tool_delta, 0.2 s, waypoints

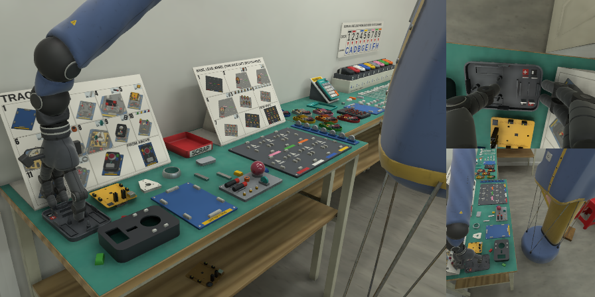R -362 465 751, 1 100 -1, -75 1 67, 80, tips 0 -52 177, 15 50 178, -15 50 178. Camera 483, 1 38 92, 100 -3 0

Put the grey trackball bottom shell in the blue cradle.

R500491500500500500501t500500500i500500500m500500500
